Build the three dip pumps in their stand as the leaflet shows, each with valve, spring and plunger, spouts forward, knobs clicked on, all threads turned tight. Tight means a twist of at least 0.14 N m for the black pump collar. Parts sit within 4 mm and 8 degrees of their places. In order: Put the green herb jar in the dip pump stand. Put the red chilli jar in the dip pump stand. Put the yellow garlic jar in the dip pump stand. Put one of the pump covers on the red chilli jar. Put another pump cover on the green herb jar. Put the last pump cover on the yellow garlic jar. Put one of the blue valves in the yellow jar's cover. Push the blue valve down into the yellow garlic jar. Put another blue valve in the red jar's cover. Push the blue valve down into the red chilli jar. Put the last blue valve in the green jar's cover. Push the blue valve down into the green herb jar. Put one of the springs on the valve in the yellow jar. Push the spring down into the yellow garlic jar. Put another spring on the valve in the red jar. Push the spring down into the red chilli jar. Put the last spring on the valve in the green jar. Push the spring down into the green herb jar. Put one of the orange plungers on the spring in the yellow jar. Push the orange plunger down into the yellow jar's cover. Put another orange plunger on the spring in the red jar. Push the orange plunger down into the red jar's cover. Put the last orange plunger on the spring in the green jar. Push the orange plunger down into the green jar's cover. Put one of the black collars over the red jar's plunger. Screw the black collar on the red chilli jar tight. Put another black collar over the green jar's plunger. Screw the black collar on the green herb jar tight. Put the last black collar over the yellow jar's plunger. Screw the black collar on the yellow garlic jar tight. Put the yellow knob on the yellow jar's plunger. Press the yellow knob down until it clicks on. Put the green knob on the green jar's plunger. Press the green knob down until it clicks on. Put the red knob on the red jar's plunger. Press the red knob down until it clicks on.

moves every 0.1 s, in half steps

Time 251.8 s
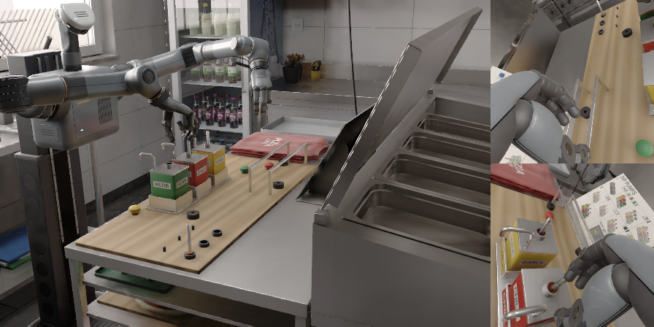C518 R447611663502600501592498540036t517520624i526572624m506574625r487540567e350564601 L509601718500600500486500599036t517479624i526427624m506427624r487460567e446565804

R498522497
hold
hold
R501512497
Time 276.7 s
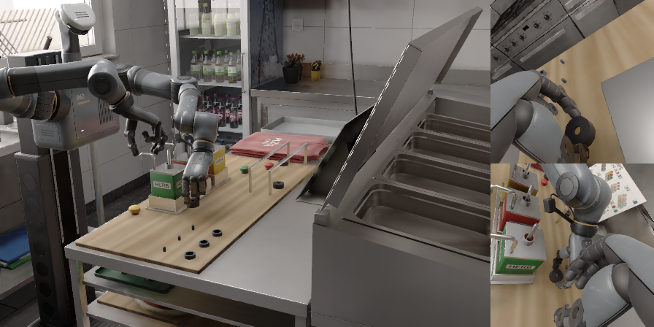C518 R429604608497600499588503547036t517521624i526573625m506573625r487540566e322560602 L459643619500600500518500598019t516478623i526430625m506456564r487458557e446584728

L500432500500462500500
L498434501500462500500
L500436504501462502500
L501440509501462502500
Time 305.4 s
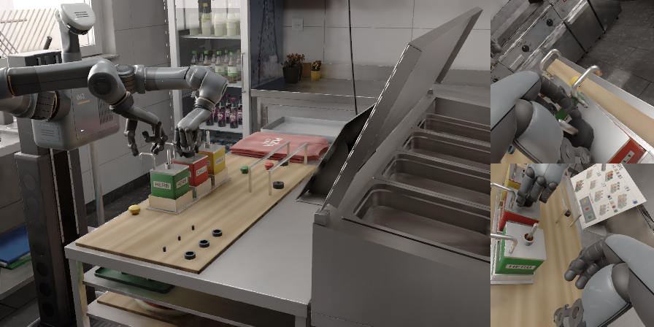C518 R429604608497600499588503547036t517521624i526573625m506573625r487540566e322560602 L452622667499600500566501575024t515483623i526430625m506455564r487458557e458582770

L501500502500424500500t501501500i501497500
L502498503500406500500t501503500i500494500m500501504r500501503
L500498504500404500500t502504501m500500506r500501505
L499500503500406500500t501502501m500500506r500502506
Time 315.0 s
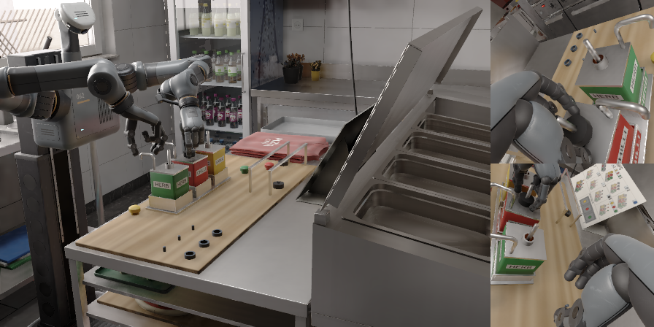C518 R429604608497600499588503547036t517521624i526573625m506573625r487540566e322560602 L453622669499600500461500592027t517484623i526424625m506457570r487460562e456574782

L498500501500396500500m500500505r500501505
L497500502500390500500m500499504r500500503
L497498502502388499500
L498498501503398498500
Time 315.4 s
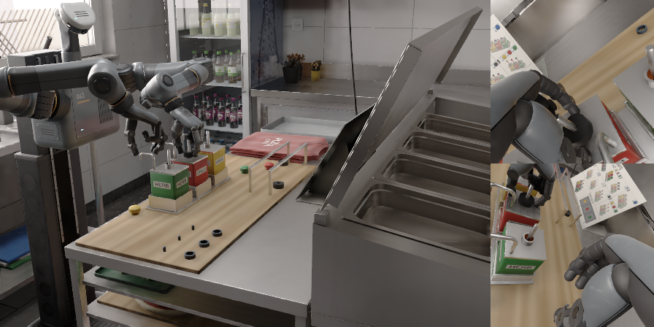C518 R429604608497600499588504547036t517521624i526573625m506573625r487540566e322560602 L452622669498600498407499536027t517484623i526424625m506456574r487460566e458576769

L498498501502438496500e497494439
hold
hold
L502500503501500502500
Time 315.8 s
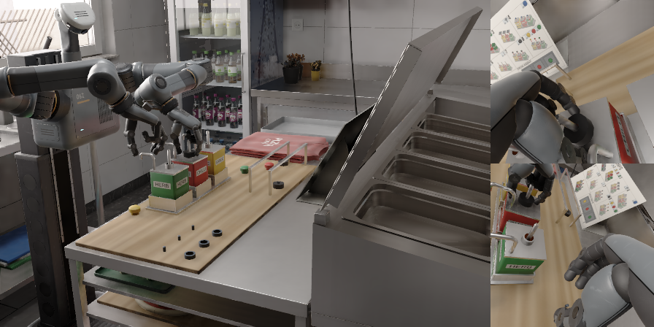C518 R429604609497600499588503547036t517521624i526573625m506573625r487540566e322560602 L452622669500600499402500519027t517484623i526424625m506456575r487460566e457575761

hold
hold
L502502499t500497500i500503500
Lt500495500i499505500
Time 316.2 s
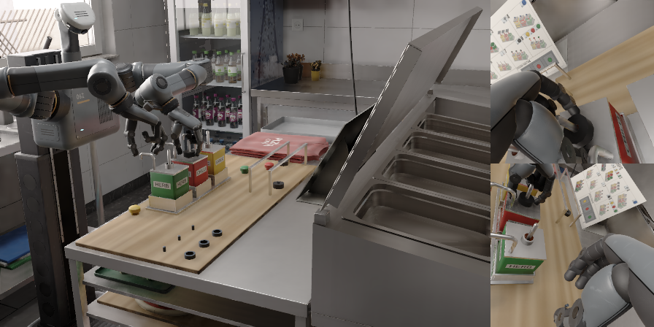C518 R429604608497600499588503547036t517521624i526573625m506573625r487540566e322560602 L452623669499600499402499519025t517483623i526426625m506456575r487460566e457575761

L503500501
L504500500500502500500t500496500i500502500
Lt500496500i500499500
L500500500500504500500t500499500i500502500
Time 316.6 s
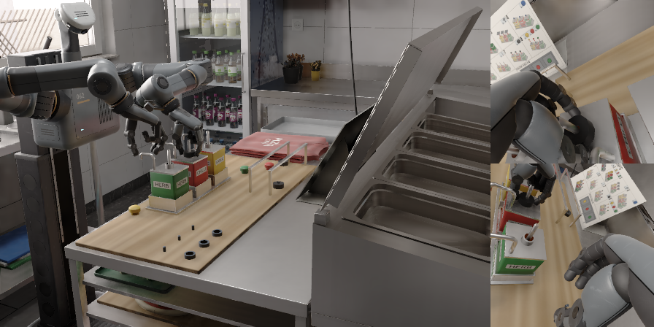C518 R429604608497600499588503547036t517521624i526573625m506573625r487540566e322560602 L453623669499600499402499520021t517479624i526428625m506456575r487460566e458575762

L500500500500518500500t500495499i499507499m500500499r500500499
L502500499500536500500t501491498i499511497m500500497r500500497
L502502499498566501500t501489498i499512497
L502500499498594501500t501488498i499512497m500500497r500500497e497504580
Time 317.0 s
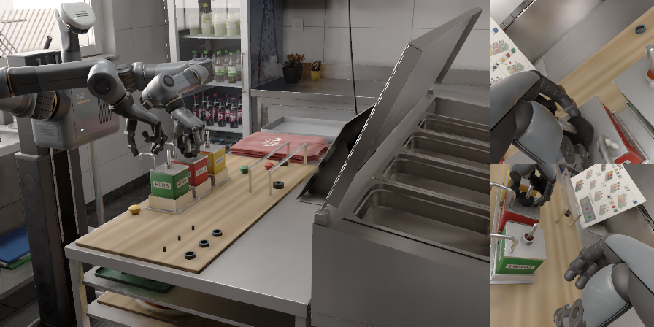C518 R429604608497600499588503547036t517521624i526573625m506573625r487540566e322560602 L453623668499600500416499555019t516478623i526430624m506456572r487460564e458576769

L503500501498608501500i499511498m500500497r500500497
L502502499498610501500m500500497
L503500498498604501500m500500497r500500497e492484542
L503500498498596501500
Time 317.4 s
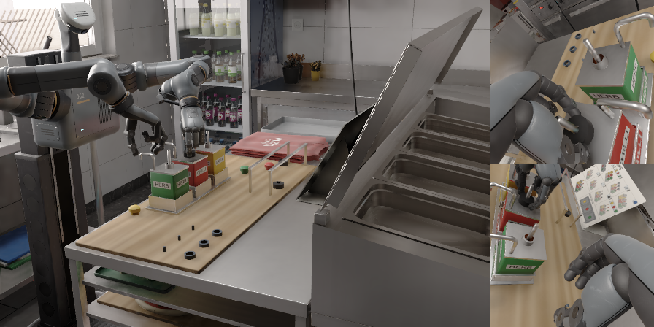C518 R429604608497600499588503547036t517521624i526573625m506573625r487540566e322560602 L454623668500600500480500598018t516478623i526430625m506456568r487460560e456575782

L501500497498592501500i499512497m500500497r500499497
L501500497498592501500
L499500498499594503500
L497500499501602502500t502489498m500500497r500499498
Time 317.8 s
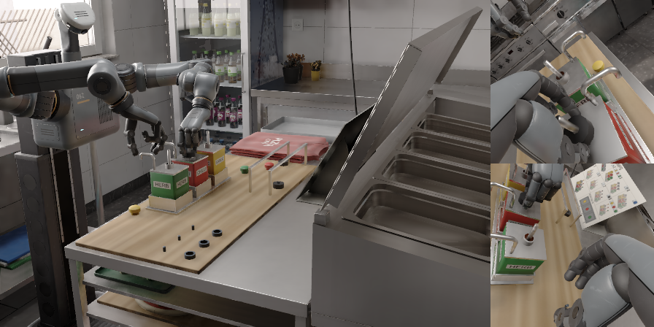C518 R429604608497600499588503547036t517521624i526573625m506573625r487540566e322560602 L454623668500600499547500588018t516477623i526430625m506456566r487459558e457577778

L496500498499596503500
L496500498499558503500
hold
hold
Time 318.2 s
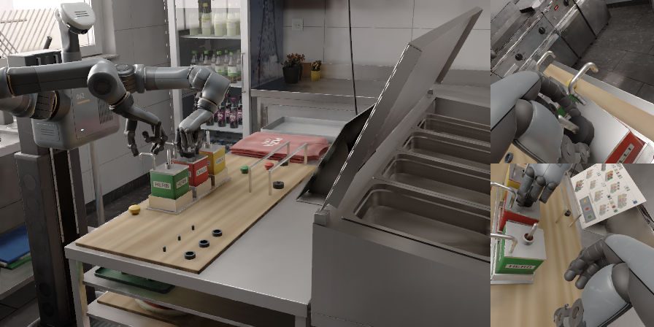C518 R429604608497600499588503547036t517521624i526573625m506573625r487540566e322560602 L453623667499600499575501566018t516478623i526430625m506456563r487458556e458582768

hold
L498500501
Lt502490498i499511497m500499500r500499500
Lt501496499i500505499
L498500501500498500500t500501500i500499500m500501500r500501500
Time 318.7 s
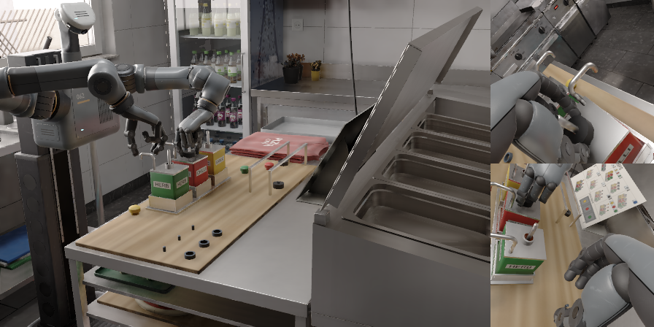C518 R429604608497600499588503547036t517521624i526573625m506573625r487540566e322560602 L453623667499600499575501566019t516478623i526430625m506455563r486457556e458581768

L498498501500488500500m500501500r500501500
L499498503500472500500t500501500i500498500
L501500502500446500500t500502500i500498500
L502500503502418499500t500504500i500496500
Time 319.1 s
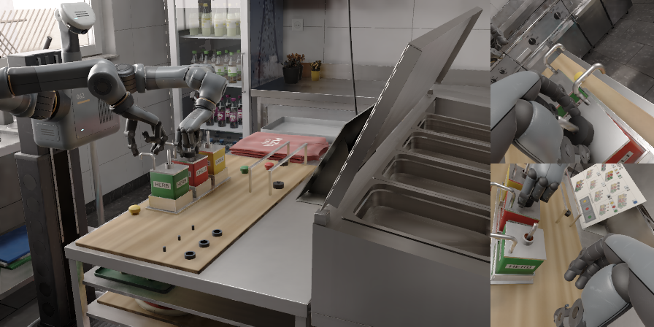C518 R429604608497600499588503547036t517521624i526573625m506573625r487540566e322560602 L453623668499600500558501581022t516480623i526428625m506456563r487458556e458580773

L502498503500406500500
L501498502500406500500m500500502r500500502e490462547
L499500503500406500500t501501500i500499500m500500506r500501505e494482529
L499500503500404500500i500499500r500501507
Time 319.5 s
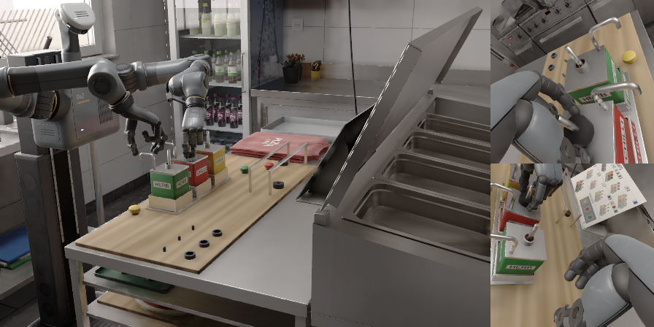C518 R429604609497600499588503547036t517521624i526573625m506573625r487540566e322560602 L454623668499600500492500600027t516483623i526425625m506456566r487459558e456574783

L499500503500404500500m500500506r500502506
L500500500499398498500m500500506r500501505
L498500501502392499500
L498498501502390499500m500500503r500500502
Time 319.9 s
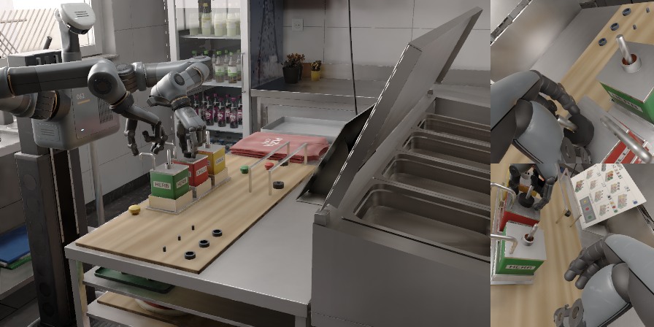C518 R429604609497600499588504547036t517521624i526573625m506573625r487540566e322560602 L453623669498600499426499567027t517483623i526424625m506456573r487460565e457575775

L498498501502392499500e501492405
L498498501501426497500m500500501
L498500501502468496500
hold
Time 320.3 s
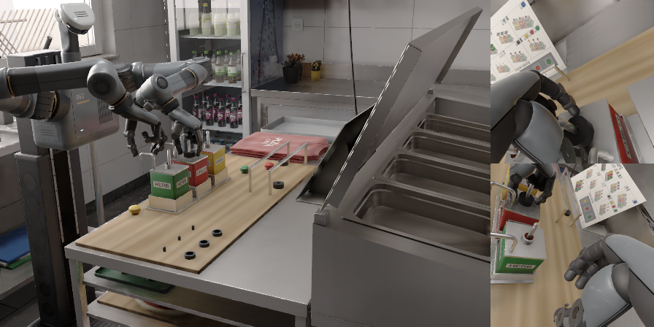C518 R429604608497600499588503547036t517521624i526573625m506573625r487540566e322560602 L453623669500600499402500519027t517483623i526424625m506456575r487460566e457574762

hold
hold
hold
Lt500496500i499504500
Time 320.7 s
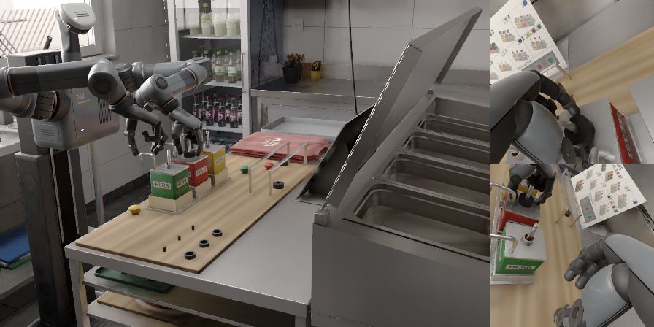C518 R429604608497600499588503547036t517521624i526573625m506573625r487540566e322560602 L453623669500600499402500519027t517483623i526424625m506456575r487460566e457574761

L500498500501502502500t500495500i499505500
L501498502
Lt500496500i499505500
L500500500500502500500t500496500i499505500
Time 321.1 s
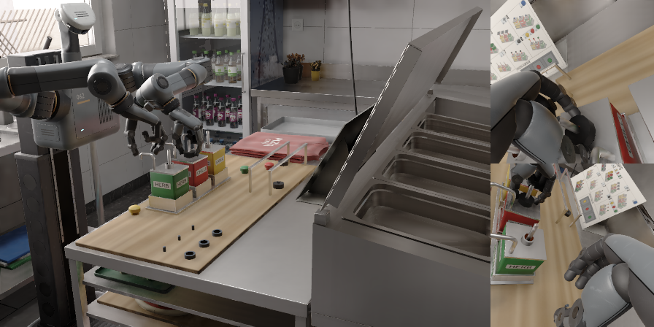C518 R429604608497600499588503547036t517521624i526573625m506573625r487540566e322560602 L453622669499600500402499520020t517479623i526428625m506456575r487460566e457574762

L500500500500506500500t500499500i500503500
L500500500500518500500t501493499i500508498m500500498r500499499
L501500502498532501500t501487497i499513496m500500497r500500497
L501502502498552501500t502485497i499515496
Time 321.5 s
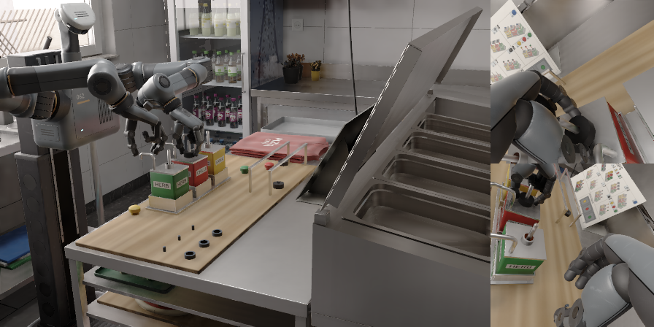C518 R429604608497600499588503547036t517521624i526573625m506573625r487540566e322560602 L453622669499600500406499533018t517478623i526430625m506456573r487460565e458574765

L500500500500568500500t502484496i499516495m500500497r500500497
L502500499500576500500t502484497m500500497r500500497e497502564
L502502499498580501500m500500497r500500497
L500500500498580501500t502485497i499516496m500500497r500500497
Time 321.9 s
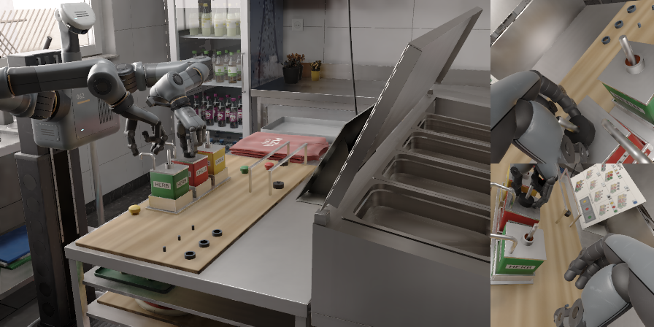C518 R429604608497600499588503547036t517521624i526573625m506573625r487540566e322560602 L453623669499600500436500577017t516477623i526430625m506456570r487460561e457575778

L500500500498574501500e493494536
L502500499498556501500m500500497r500499497
L500500500498540501500
L500500500498532501500m500500497
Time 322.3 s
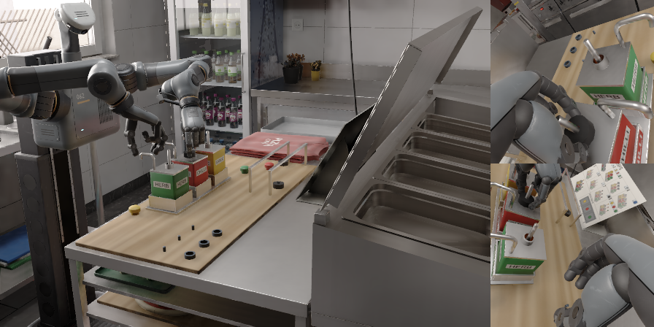C518 R429604608497600499588503547036t517521624i526573625m506573625r487540566e322560602 L454622668500600499475501597017t516477623i526430625m506456566r487459558e456574783

L500500500500530500500r500499499
L500500500500528500500
L500500500500528500500m500499498r500499499
L498500501501528502500
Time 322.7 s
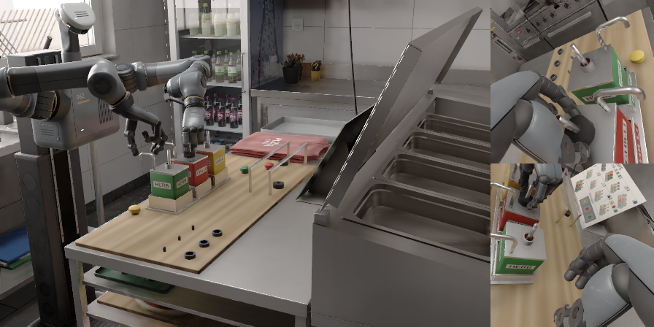C518 R429604608497600499588503547036t517521624i526573625m506573625r487540566e322560602 L454622668500600499496501600017t517477623i526430625m506456564r487458557e456575783

L498500501500528500500
L498500501498522501500
L498500501498514501500
L498500501500512500500
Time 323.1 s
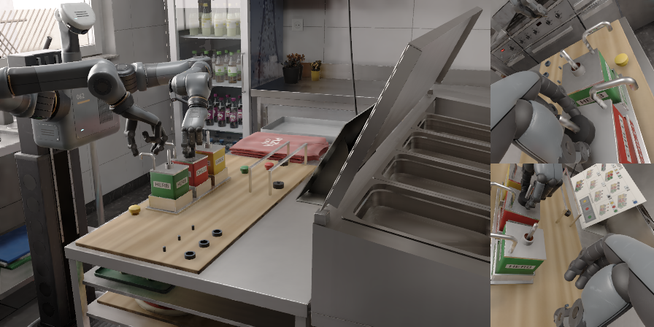C518 R429604608497600499588503547036t517521624i526573625m506573625r487540566e322560602 L454622668499600499512501599018t518477623i526430625m506455563r487458556e456576782

L498500501500512500500
L498500501500510500500
L497500502500510500500
L497500502500510500500
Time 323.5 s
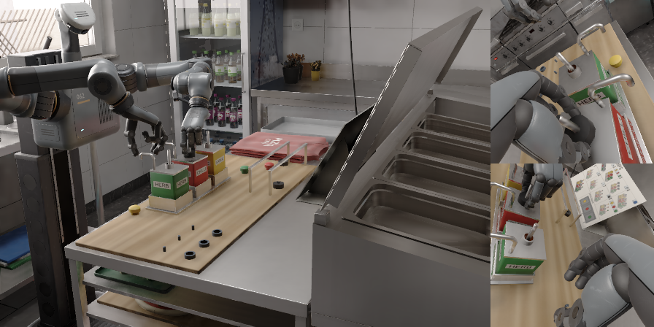C518 R429604608497600499588503547036t517521624i526573625m506573625r487540566e322560602 L454622668499600499519501598018t518477623i526430625m506455563r487458556e457576781

L500500500500498500500
hold
Lt499485496r500499500
hold
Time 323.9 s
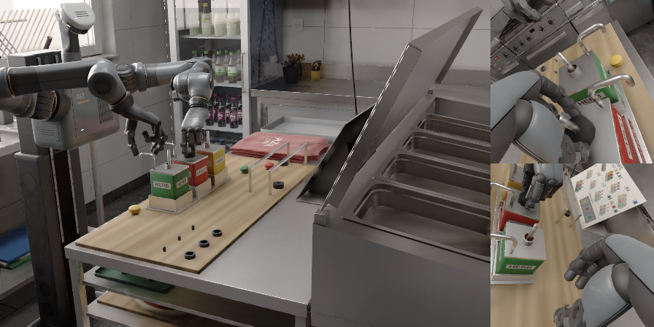C518 R429604608497600499588503547036t517521624i526573625m506573625r487540566e322560602 L454622668499600499518501598018t517477623i526430625m506455563r486457556e457576781

hold
L499498503500506500500
L498498504500510500500
L498500504500512500500
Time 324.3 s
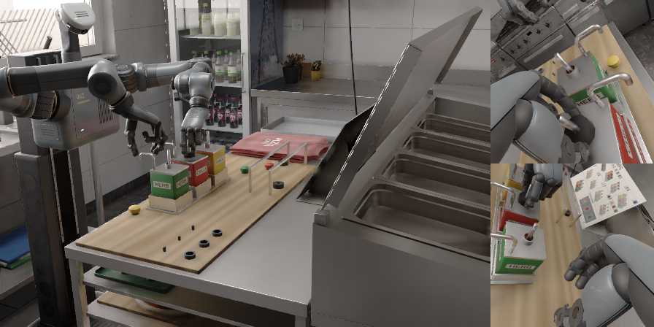C518 R429604608497600499588503547036t517521624i526573625m506573625r487540566e322560602 L454622668499600499522501598018t517477623i526430625m506455563r486457556e457577781

L498500504500512500500
L498500504500510500500
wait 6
Lt499493499i499509498
Lt499500500i500501500
Lt500501500i500499500
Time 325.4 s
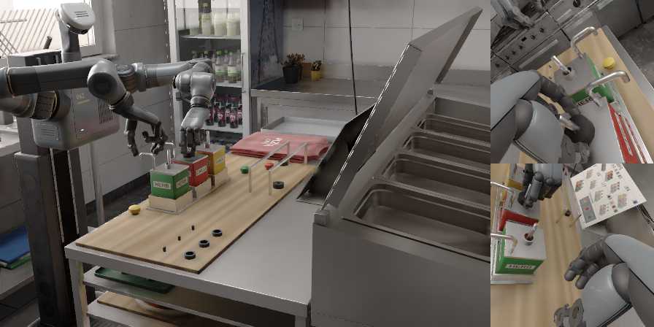C518 R429604608497600499588503547036t517521624i526573625m506573625r487540566e322560602 L454622668499600499526501597019t517477623i526428625m506455563r486457556e457577781

Lt500502500i500499500
Lt500502500i500499500
Lt500503500i500498500
Lt500504500i500496499m500501504r500501504
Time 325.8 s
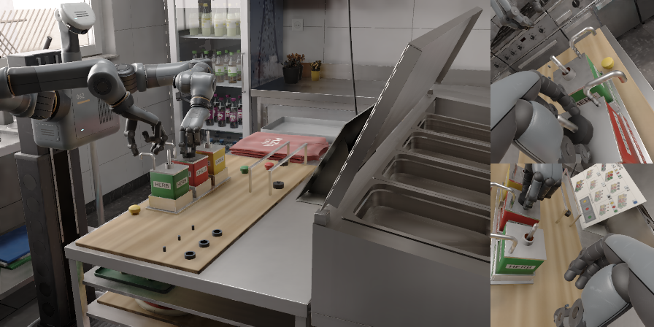C518 R429604608497600499588503547036t517521624i526573625m506573625r487540566e322560602 L454623668499600499527501596023t517480623i526425626m506455563r486457556e457577781

Lt500504500m500500506r500502506
Li500498499m500500506r500503507
Li500501500m500500506r500502506
Li500501500m500500505
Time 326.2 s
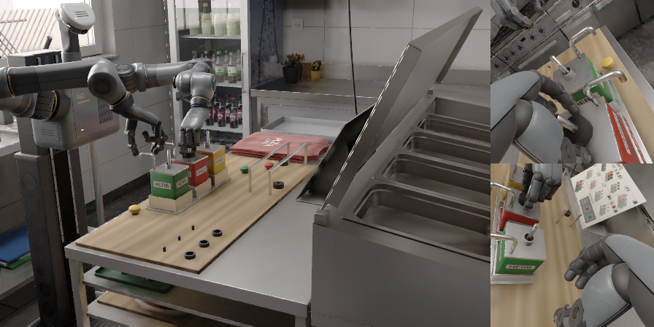C518 R429604608497600499588503547036t517521624i526573625m506573625r487540566e322560602 L454623668499600499527501596027t517483623i526423625m506456571r487460565e457577781

Lm500500505r500500503
Lm500500503
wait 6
L501498502
hold
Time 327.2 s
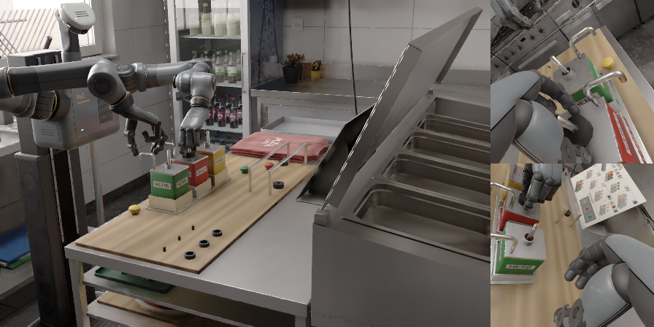C518 R429604608497600499588503547036t517521624i526573625m506573625r487540566e322560602 L454622668499600499527501596027t517483623i526424625m506456574r487460567e457577781

hold
hold
L500482500t500504500i500496500
L500458500
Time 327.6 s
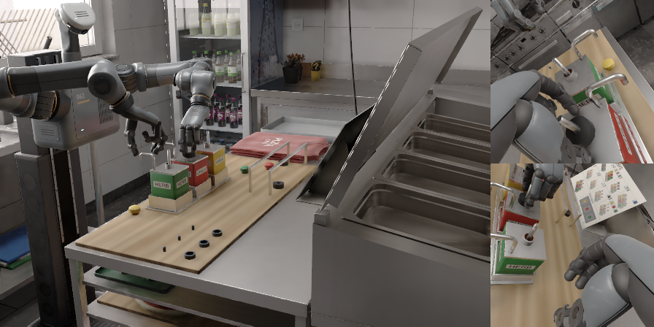C518 R429604608497600499588503547036t517521624i526573625m506573625r487540566e322560602 L454620669499600499527501596029t517485623i526422625m506456574r487460567e457577781

L500430500500498500500
L501414502500496500500e496462498
L507424508499484503500e493462511
L516448516498470504500
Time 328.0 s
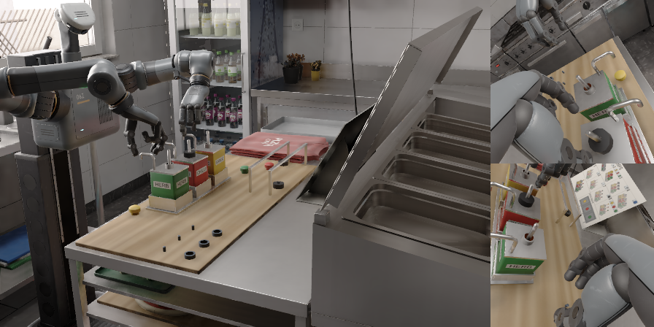C518 R429604608497600499588503547036t517521624i526573625m506573625r487540566e322560602 L455604670498600498518502598032t517487623i527420625m506456574r487460567e456570781

L527472526498464504500
L533486534496462505500
L536496539496462505500
L540498542496464505500
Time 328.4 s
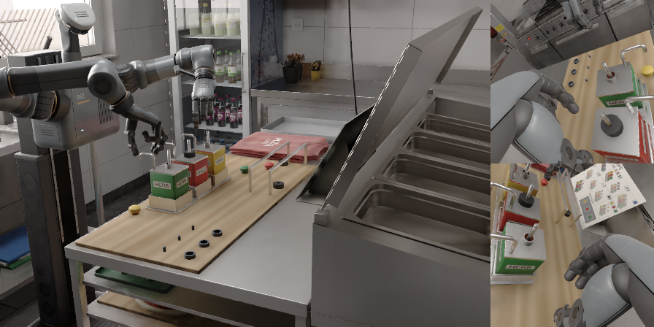C518 R429604608497600499588503547036t517521624i526573625m506573625r487540566e322560602 L462601677496600495490505599032t517487623i527420625m506456574r487460567e453567791

L542500541495464503500
L543500542495464503500
L541500543495464503500
L541502543495462503500
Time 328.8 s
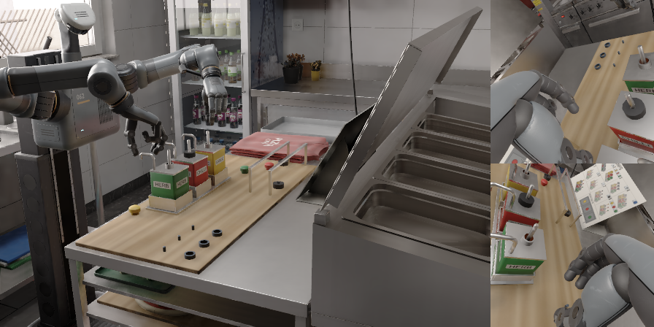C518 R429604608497600499588503547036t517521624i526573625m506573625r487540566e322560602 L471601686496599489463509592032t517487623i527420625m506456574r487460567e448567801

L540500542496462505500e477490536
L540500542496464505500e478490534
L540500542495464503500e478494531
L541502543495464503500
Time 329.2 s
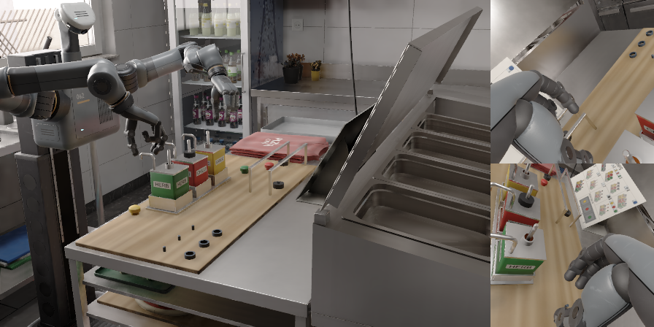C518 R429604608497600499588503547036t517521624i526573625m506573625r487540566e322560602 L480601695496599484438510578032t517487623i527420625m506456574r487460567e443565809

L541500543495464503500
L541500543496464505500
L540500542496464505500
L540500542497462502500
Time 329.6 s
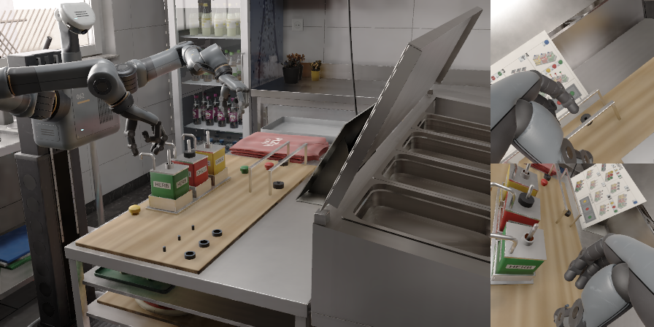C518 R429604608497600499588503547036t517521624i526573625m506573625r487540566e322560602 L489601704498598479419510558032t517487623i527420625m506456574r487460567e440565814

L540500542497462502500
L540500542495464503500
L541500543495464503500
L541500543496464505500
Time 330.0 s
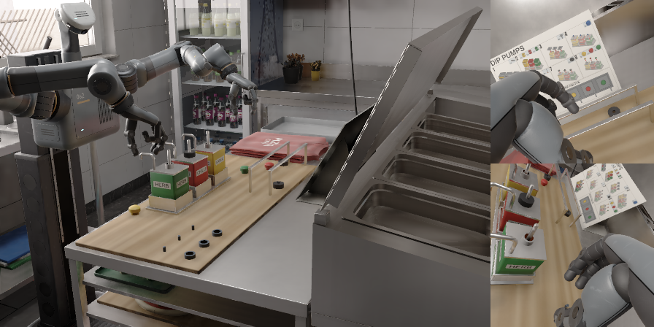C518 R429604608497600499588503547036t517521624i526573625m506573625r487540566e322560602 L498601713502597475406510533032t517487623i527420625m506456574r487460567e437565817

L540502542496464505500
L540500542495462503500
L540500542497462502500
L540500542497464502500
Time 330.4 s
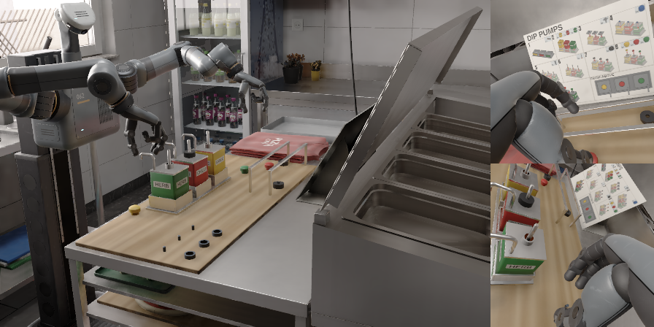C518 R429604608497600499588503547036t517521624i526573625m506573625r487540566e322560602 L507601722506596473400508505032t517487623i527420625m506456574r487460567e436565817

L540500542496464505500
L539500540496464505500e502496496
L539502540495462503500
L536502539497462502500
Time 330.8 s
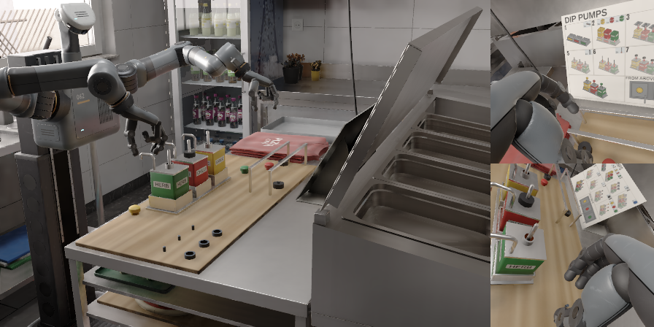C518 R429604608497600499588503547036t517521624i526573625m506573625r487540566e322560602 L516601731511595471403504477032t517487623i527420625m506456574r487460567e437565817

L534508536497464502500
L530512531497464502500
L525520527496464500500
L519528521495464499500
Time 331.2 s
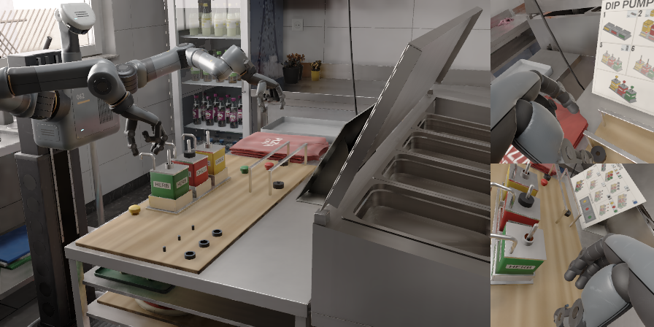C518 R429604608497600499588503547036t517521624i526573625m506573625r487540566e322560602 L523605738517594472413502452032t517487623i527420625m506456574r487460567e439567815

L513538515496462498500
L509542511499462498500
L505548504498464497500
L500554500497464495500
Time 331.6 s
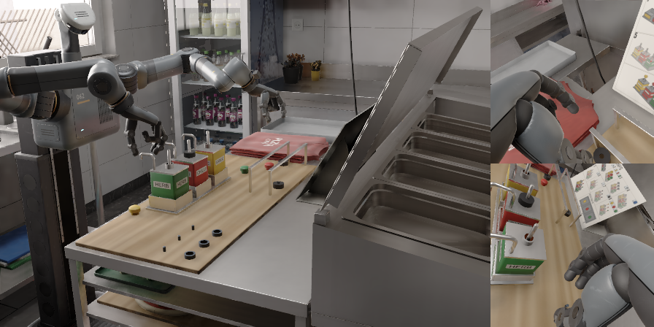C518 R429604608497600499588503547036t517521624i526573625m506573625r487540566e322560602 L525614740527593475430501429032t517487623i527420625m506456574r487460567e443571811

L497558499497462495500e522520474
L497558499498462497500
L499558498498464497500
L499560498497464495500
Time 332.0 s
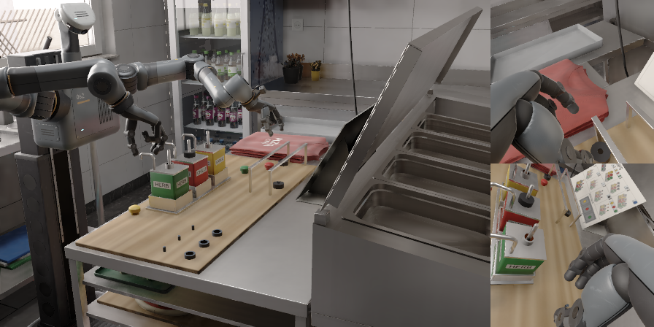C518 R429604608497600499588503547036t517521624i526573625m506573625r487540566e322560602 L525627740535592482452501412032t517487623i527420625m506456574r487460567e448576804

L499558498497464495500
L498558497497464495500
L499560498497464495500
L503560498498468497500e517530458
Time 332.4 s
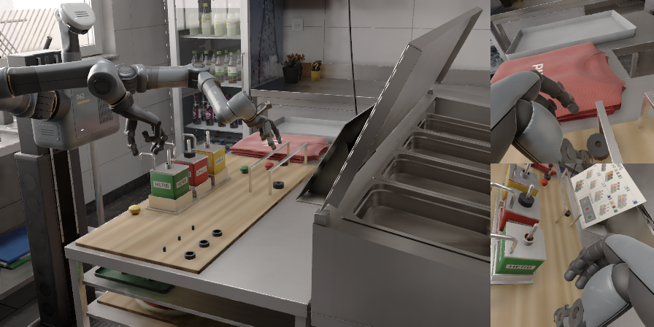C518 R429604608497600499588503547036t517521624i526573625m506573625r487540566e322560602 L525640740542590490478500403032t517487623i527420625m506456574r487460567e452584796

L510554497499480498500
L516540496
L511524498
hold
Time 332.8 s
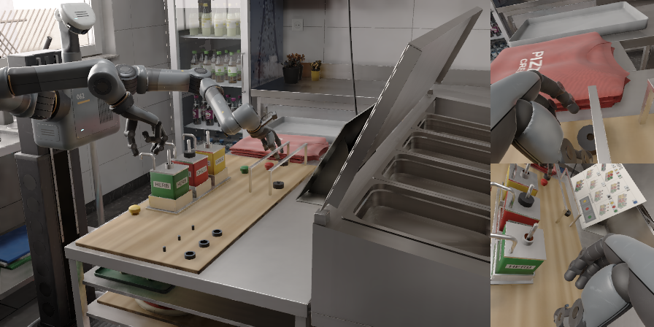C518 R429604608497600499588503547036t517521624i526573625m506573625r487540566e322560602 L528648739543590493483500401032t517487623i527420625m506456574r487460567e454589791

hold
hold
L503508498
L510520494
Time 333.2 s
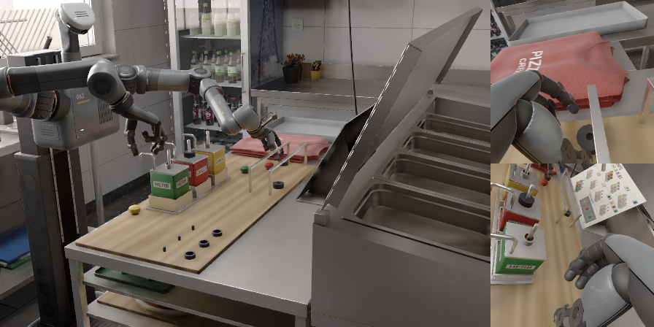C518 R429604608497600499588503547036t517521624i526573625m506573625r487540566e322560602 L528649739543590493483500401032t517487623i527420625m506456574r487460567e454589791

L512524493
L511524496
L509520499
L506514499
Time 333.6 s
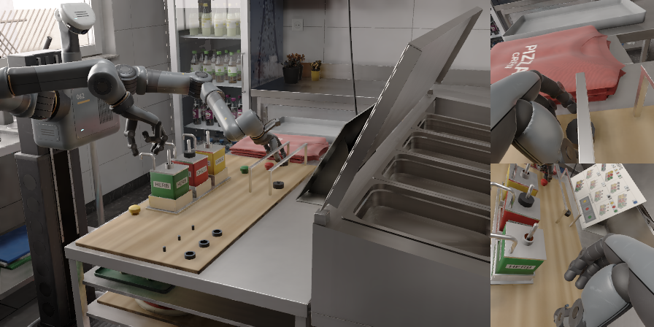C518 R429604608497600499588503547036t517521624i526573625m506573625r487540566e322560602 L530654738543590493483500401032t517487623i527420625m506456574r487460567e455592788

hold
hold
hold
Lt500494500i500505500
hold
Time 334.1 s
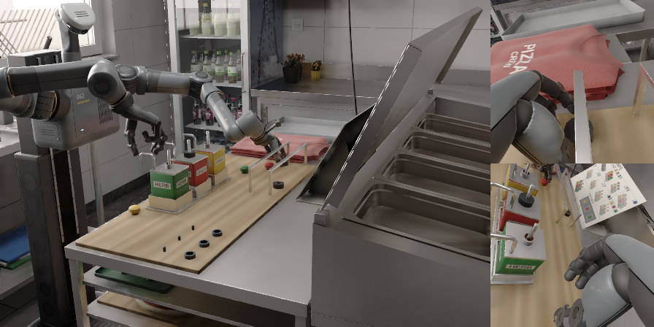C518 R429604608497600499588503547036t517521624i526573625m506573625r487540566e322560602 L531654738543590492483500401029t517485623i526422625m506456574r487460567e455592787

hold
Lt500496500i500504500
Lt500497500i500504500
Li500504500
